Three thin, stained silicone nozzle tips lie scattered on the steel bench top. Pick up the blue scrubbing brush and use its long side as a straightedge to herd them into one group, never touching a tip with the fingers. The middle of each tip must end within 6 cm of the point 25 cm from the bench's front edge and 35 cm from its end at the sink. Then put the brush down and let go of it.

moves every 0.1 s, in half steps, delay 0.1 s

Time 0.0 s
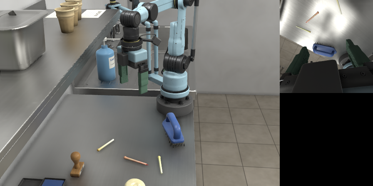C527 R491615488500600500438500578094

hold
R515510508500488500500
R536524520500470500500
R564540538500448500500
R587554551500430500500
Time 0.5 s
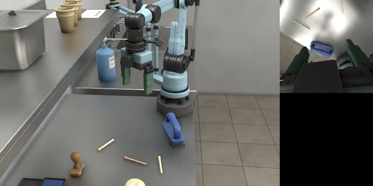C527 R497619492500600500425500566094

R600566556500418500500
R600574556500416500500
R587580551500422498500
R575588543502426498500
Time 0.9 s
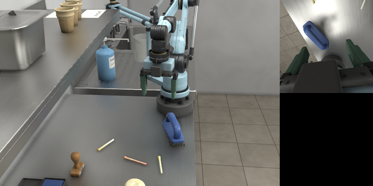C527 R516633503499600499401500516094

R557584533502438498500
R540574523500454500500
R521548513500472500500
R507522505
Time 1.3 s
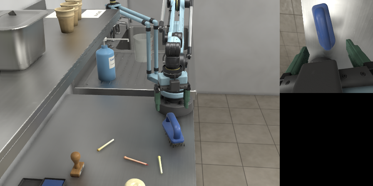C527 R525648508499600500402499481094

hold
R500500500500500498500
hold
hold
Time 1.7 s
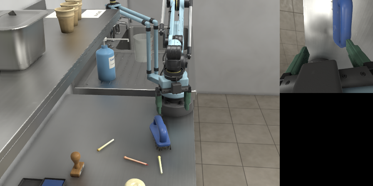C527 R525649508500600500402500480094

R475500477500504500500
R451500456500506500500
R436500446500508500500
R443500453500506500500
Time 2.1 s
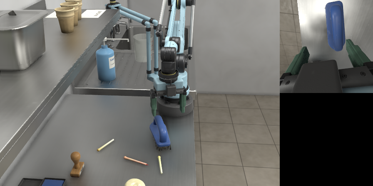C527 R518649501501600500401501483094

R463500469500504502500
R485500488
hold
hold
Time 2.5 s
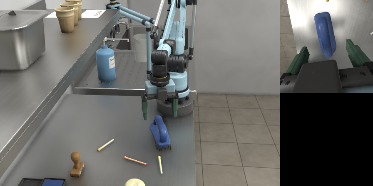C527 R513649498500600500401500485094

R500522500500500500460
R500544500500502500460
R500554500500502500460
R500550500500500500460
R500538500500500500460
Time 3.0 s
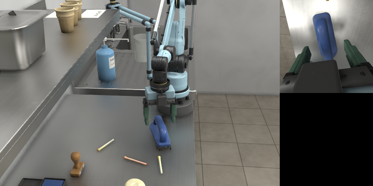C527 R513657498500600500401500485070

R500526500500500500460
R500512500500500500460
R500504500500500500464
hold
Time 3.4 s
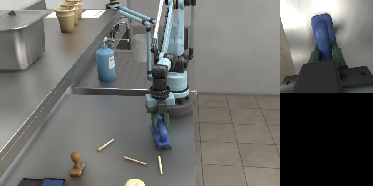C527 R513661497500600500401500485026

hold
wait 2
R500476500
R500452496
R507436479500510500500
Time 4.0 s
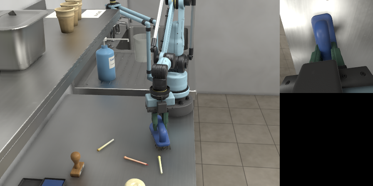C527 R513658497500600500401500485025

R514440453500520500500
R522460418500534500500
R529484393500544500500
R532498379498552500500
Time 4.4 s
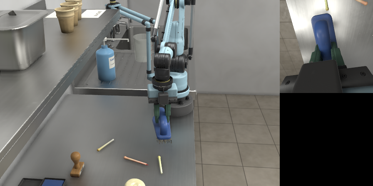C527 R516649486500600501400500502025

R533502377498554500500
R532508383498552500500
R529514391498546500500
R522526418498536500500
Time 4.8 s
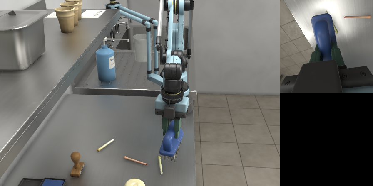C527 R522649462500600501407499537025

R514534449498522498500
R507528477
R503512492500504500500
hold
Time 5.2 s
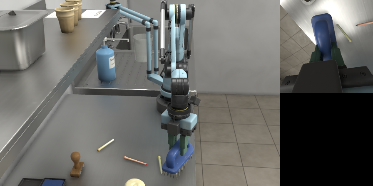C527 R525655453500600500413500549025

R500498500500500500500
hold
R498500500
hold
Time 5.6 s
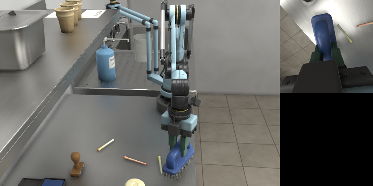C527 R525655453500600500413500550025

R498508500
R498522498500498500500
R496530498500496500500
R494528499
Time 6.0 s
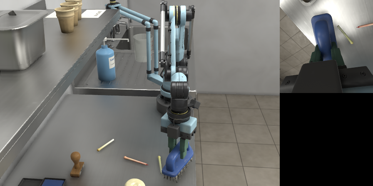C527 R524659453500600500413500549025

R485516506500502500500
R470506517500510500500
R455500527500516500500
R442500533500518500500
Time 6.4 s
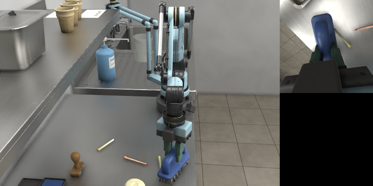C527 R519661455500600500415501553025

R435500539502518500500
R433500542502520500500
R436498547500520502500
R438498549500520502500
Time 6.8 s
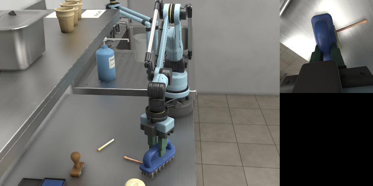C527 R506661464500600500423500564025

R438498549500520500500
R440500549502520500500
R441500553500520500500
R443500556500520500500
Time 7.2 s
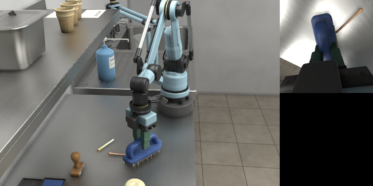C527 R494661474500600500433500574025

R445500556500520500500
R447500556502518502500
R456498551502516502500
R465498542500514500500
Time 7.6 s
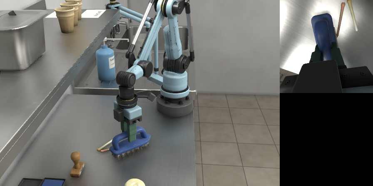C527 R483661485500600500443500582025

R475486523500506500500
R486466500500494500500
R473460489502470500500
R440474493500440500500
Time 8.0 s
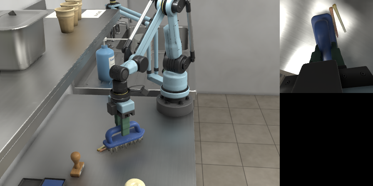C527 R479656487500600500439500580025

R409492499500420500500
R401500502500414500500
R401500502500412502500
R399500504500410502500
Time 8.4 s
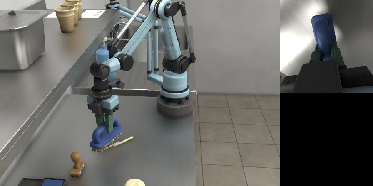C527 R460655487501600500406501534025

R407500503500418502500
R421500503500430500500
R445500502500450500500
R474500501500474500500
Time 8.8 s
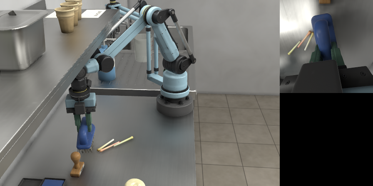C527 R444655488501600500401501486025

hold
hold
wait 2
R508514501500498500500
R514530500
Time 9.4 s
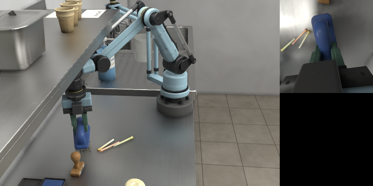C527 R444655488500600500402500483025

R516532500
R516522502500496500500
R524510505500484500500
R537504508500472500500
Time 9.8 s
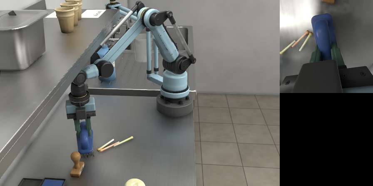C527 R447661488500600500402500480025

R553500514500462500500
R564498522500456500500
R567498526500452500500
R563500530500454500500
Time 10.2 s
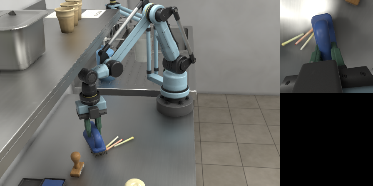C527 R458661491500600500411500454025

R549500528500462498500
R532496520500472498500
R502486496502484500500
R473478475
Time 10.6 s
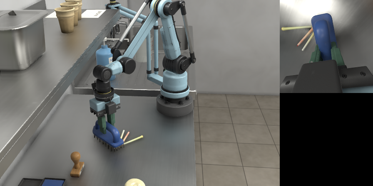C527 R466660496500600500425500434025

R454486460500500500500
R453504458
R467516470
R482518484
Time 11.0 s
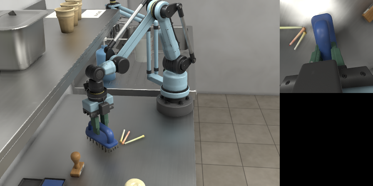C527 R458659489500600500426500433025

R495512495
hold
hold
R500502500500500500530
hold
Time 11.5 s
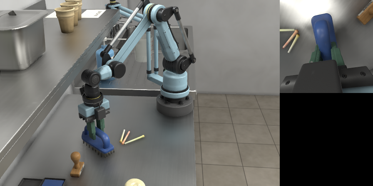C527 R457661487500600500425500433025

hold
hold
hold
hold
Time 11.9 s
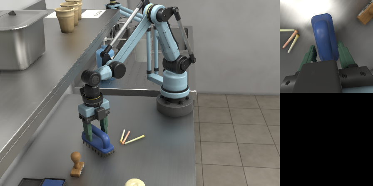C527 R457661487500600500425500433055

R500494500
R500470500
R504444500
R525428497
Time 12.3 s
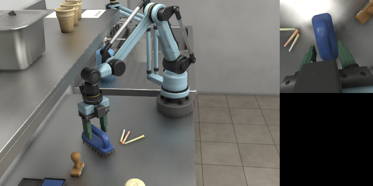C527 R457656487500600500425500433055

R549428494
R578440491
R596454489
R592466489
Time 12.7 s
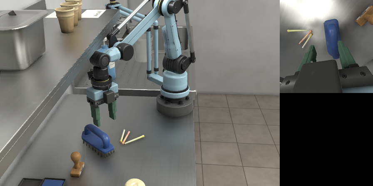C527 R471643486500600500426500433055

R572476490
R541486495
hold
R502500500
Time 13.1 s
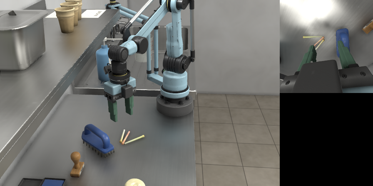C527 R480640485500600500425500433055

hold
hold
hold
hold
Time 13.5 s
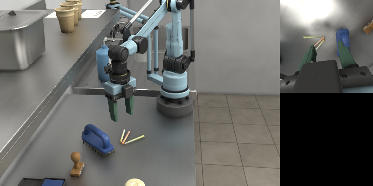C527 R481640485500600500425500433055

hold
hold
hold
hold
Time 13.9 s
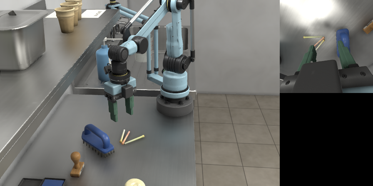C527 R480640485500600500425500433055

done
